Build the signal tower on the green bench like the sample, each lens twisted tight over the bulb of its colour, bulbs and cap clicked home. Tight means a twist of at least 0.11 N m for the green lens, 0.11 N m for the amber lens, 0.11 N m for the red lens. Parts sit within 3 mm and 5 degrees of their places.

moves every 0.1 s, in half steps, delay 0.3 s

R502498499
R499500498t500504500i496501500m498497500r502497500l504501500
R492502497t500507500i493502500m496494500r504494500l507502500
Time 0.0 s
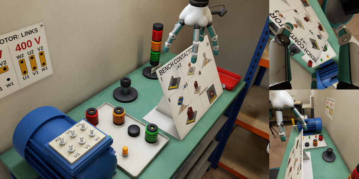C537 R556598445500600500438500421158t500410647i585472647m553573647r447573647l415472647e618481385

R479506492t500510500i491503500m494492500r506492500l509503500
R464510490t500510500i490503500m494492500r506492500l510503500
R450512488t500509500i490503500m494491500r506491500l510503500
R438512485t500506500i490504500m494491500r506491500l510504500
R428512483t500505500i490504500m494491500r506491500l510504500
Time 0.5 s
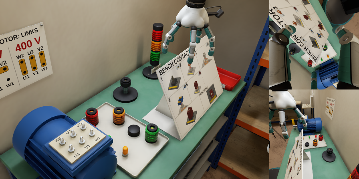C537 R551600443500600500438500421143t500421647i576475647m547564647r453564647l424475647e615482386

R424510485t500505500i490504500m493491500r507491500l510504500
R423512483t500507500i490503500m493491500r507491500l510503500
R424516481t500508500i489503500m493491500r507491500l511503500
R429524476t500508500i489503500m493491500r507491500l511503500
R436534473t500508500i489503500m493491500r507491500l511503500
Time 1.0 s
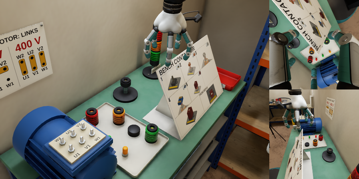C537 R531603439501600500438501421115t500430647i561481647m537551647r463551647l439481647e603488390

R442544468t500509500i489504500m493491500r507491500l511504500
R450548464t500509500i489504500m493490500r507490500l511504500
R453550462t500509500i489504500m493490500r507490500l511504500
R457554461t500509500i488504500m493490500r507490500l512504500
R459556460t500510500i488504500m493490500r507490500l512504500
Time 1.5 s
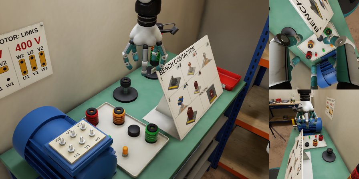C537 R513614431501600500438501421084t500444647i545485647m527538647r472538647l455485647e589496391

R459556460t500511500i488504500m493490500r507490500l512504500
R461558461t500512499i489504499m493490499r507490499l511504499
R463560460t500512499i494502499m496495499r504495499l506502499
R465560459t500511500i494502500m496495500r504495500l506502500
R468560460t500511500i496501500m498497500r502497500l504501500
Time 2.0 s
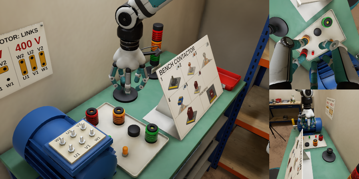C537 R501630420501600500438501421050t500459647i528491647m517524647r483524647l472491647e577506390

R468560462t500506500i499500500m499499500r501499500l501500500
R468562462t500510495i484505492m490486492r510486492l516505492
R473560466t500501500i499500500m500499500r500499500l501500500
R476554469t500503501
R483546477t500508497i490503495m494492495r506492495l510503495
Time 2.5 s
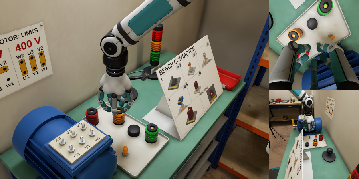C537 R491647409501600500438500421030t500474646i521493646m513518646r487518646l479493646e566518387

R488538484t500499501i503499501m502503501r498503501l497499501
R493528490t500499501i502499501m501502501r499502501l498499501
R497518495i509497504m505507504r495507504l491497504
R501510497m503504502r497504502
hold
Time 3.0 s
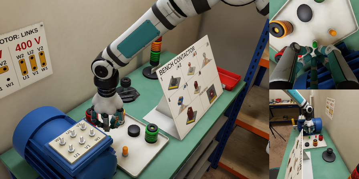C537 R486659403500600500438500421024t500477646i518494645m511515645r489515645l482494645e559528385

hold
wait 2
R504496500
R505494502
hold
hold
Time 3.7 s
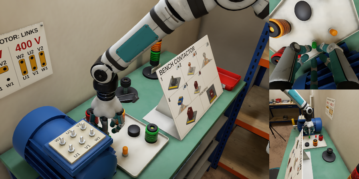C537 R486661403500600500438500421031t500476647i522493647m514519647r486519647l478493647e559529385

R504500500
R504508498
R504520498
R503532501
R503540501
R504540500
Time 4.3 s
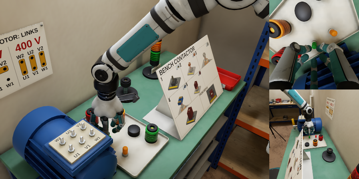C537 R486662403500600500438500421031t500476647i522493647m514519647r486519647l478493647e558530385

R504536498t500502500i498501500m499499500r501499500l502501500
R502526499t500505500i495502500m497496500r503496500l505502500
R503516501t500505500
R503506501t500505500i495502500m497496500r503496500l505502500
Rt500505500i495502500m497496500r503496500l505502500
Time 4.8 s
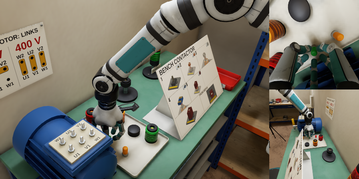C537 R486673403500600500438500421029t500477647i522493647m513518647r487518647l478493647e556538386

Rt500505500i495502500m497496500r503496500l505502500
Rt500505500i494502500m497495500r503495500l506502500
Rt500501499i498500499m499498499r501498499l502500499
Rt500514491i479506486m487483486r513483486l520506486
Rt500527480i464511468m478469468r522470468l536511468
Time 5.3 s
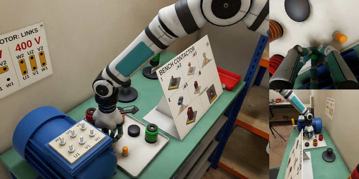C537 R486674403500600500438500421016t500484647i516495647m510513647r490513647l485495647e555538386

Rt500535471i456514453m473463454r527463454l544514453
R503494501t500533472i457514454l542514455
R503484501i458514455m474464456r526465456
R504472503
R503458510500502500500t500532473i458513456l542514456
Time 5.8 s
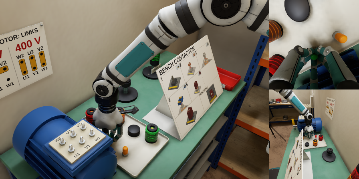C537 R486674403500600500438500421011t500486646i513496646m508511646r492511646l487496646e556538386

R503446525500504500500
R504444551500506500500
R508446576500508500500
R509452593500508500500
R511458601500510500500
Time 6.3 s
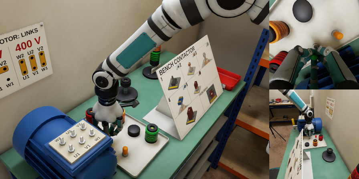C537 R486665407500600500437500423011t500487645i513496646m508511646r492511646l487496646e559531388

R514466604500510500500
R517472605500510500500
R521476605500510500500
R525478603500510500500
R528478604502510499500
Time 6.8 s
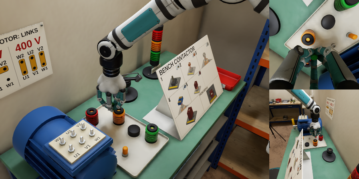C537 R489654433500600500430500428011t500487645i513496646m508511646r492511646l487496646e564530401

R528478604503510501500
R526476601501508502500
R523476595500508500500
R522480583500510500500
R518488565500510500500
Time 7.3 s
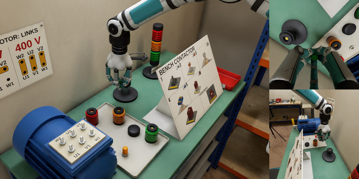C537 R495648462500600500424500435011t500487645i513496646m508511646r492511646l487496646e569535413

R512496543
R508504525502504499500
Rt500532474m475464456r527465456l541515456
R504500503
R502498499501500502500
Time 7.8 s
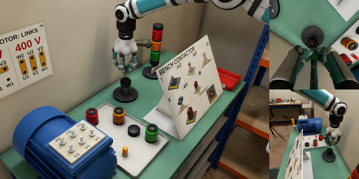C537 R499645480500600499420500441011t500487645i513496646m508511646r492511646l487496646e571543420

hold
hold
hold
hold
R504504498
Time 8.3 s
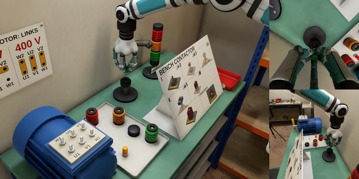C537 R499646480500600500419500442011t500487645i513496646m508511646r492511646l487496646e571543420

R505512497
R505520496
R504522498
R502520499
R503516501
R502514499
R502514499
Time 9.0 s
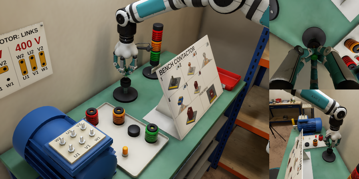C537 R499651480500600500419500442011t500487645i513496646m508511646r492511646l487496646e571545421

R502520499
R503526501
R504532498
R504540498t500532473m474464456r526464456l542513456
R504542498
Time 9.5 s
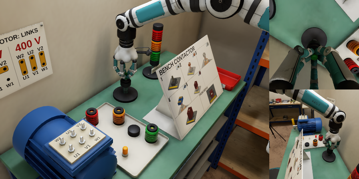C537 R499654480500600500419500442011t500487645i513496646m508511646r492511645l487496645e570548421

hold
hold
R504518498
R504500498t500526482i465511470m479470470r522471470l535511470
R502496499t500509495i486504492m492488492r509488492l514505492
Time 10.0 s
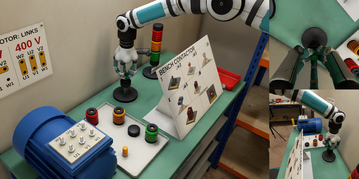C537 R499655480499600501419500441011t500487645i513496645m508511645r492511645l487496645e570550421

R502494499t500499500i499500500m500499500r501500500l501500500
Ri500500499m500501500r500501500l500500499
Rt500500499i500500499r500500499l500500499
Rm500500499r500500499l500500499
Rt500498499i501500499m501502499r499502499l498500499
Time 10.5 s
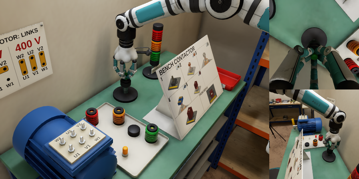C537 R499654480500600500419500442015t500484646i515495647m509512646r491512646l486495647e570548421

Rt500494499i506498499m504505499r496506499l494499499
Rt500492500i507498500m504507500r495507500l492498500
Rt500494501i507498500m503505501r497505501l494498501
Ri504499501m502503501r498503501l496499501
R504486500t500496501i505498501m503504501r497504501l495498501
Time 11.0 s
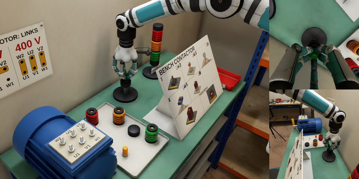C537 R499654480500600500419500442026t500479645i520494645m512517645r488517645l481494645e570547421

R504472498t500493501i507497501m505506501r495506501l492497501
R503462496t500490500i510497500m507509500r494509500l490497500
R499460489500502500500t500489500i511496500m507509500r493509500l489496500
R492464469500506500500t500491500m505507500r495507500
R482472444500508500500t500495500
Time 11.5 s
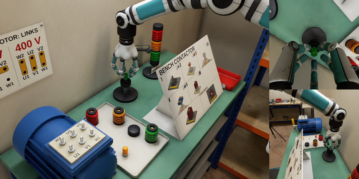C537 R499649480500600500419500442044t500470647i529491647m517524647r482524647l471491647e571544421

R476480418500510500500
R472488400500510500500i501500500m501501500r499501500l499500500
R472496391500510500500
R479504390500512500500
R491508389498512501500
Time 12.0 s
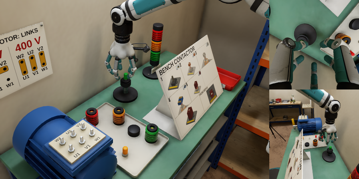C537 R494643463500600501415500448061t500461646i537488647m522531647r477531647l464488647e569533412

R503512390498510501500
R526516397498510501500
R547520404500510500500
R569520418500512500500
R584520429497512499500
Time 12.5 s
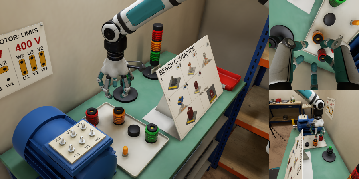C537 R492646433500600500410500457061t500461646i537488647m523531647r477531647l463488647e567522398

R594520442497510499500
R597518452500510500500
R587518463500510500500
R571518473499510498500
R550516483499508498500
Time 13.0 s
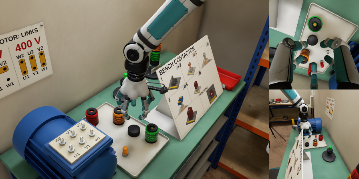C537 R514652414500600501406500467061t500461646i537488647m523531647r477531647l463488647e574509391

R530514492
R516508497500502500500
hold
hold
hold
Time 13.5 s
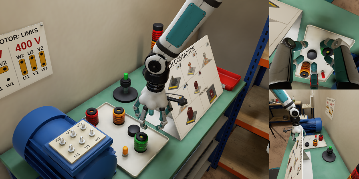C537 R526656410500600500404500473061t500461646i537488647m523531647r477531647l463488647e576507390

R496500495500496500500
R489502487500492500500
R480502476498484501500
R471500467498476501500
R470500465500472500500
R475500470500472500500
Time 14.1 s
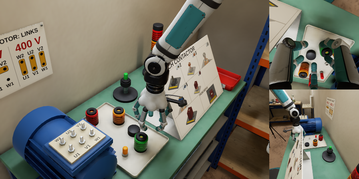C537 R524657408500600500405500469061t500461646i537488647m523531647r477531647l463488647e574508389

R481500478500480500500
R489502485500488500500
R497508493
R502518499
R503530501
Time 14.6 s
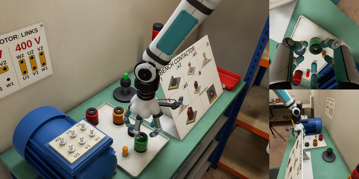C537 R517658400501600500414501449061t500461646i537488647m523531647r477531647l463488647e571510385

R503538501
R503538501
R503532501t500501500i498501500m499498500r501499500l502501500
R503524501t500504500i495502500m497496500r503496500l505502500
R503514501m497496500
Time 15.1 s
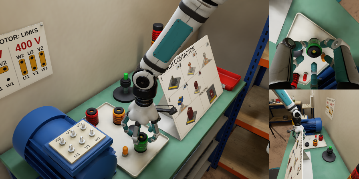C537 R516665400501600500415501447061t500461646i537488647m523531647r477531647l463488647e567516386

R504506500t500504500i495501500m497496500r503496500l505501500
R502500499t500504500i495501500m497496500r503496500l505501500
R502498499t500504500i495501500m497496500r503496500l505501500
Rt500504500i495502500m497496500r503496500l505502500
Rt500504500i500501500m499499500r501498500l500500499
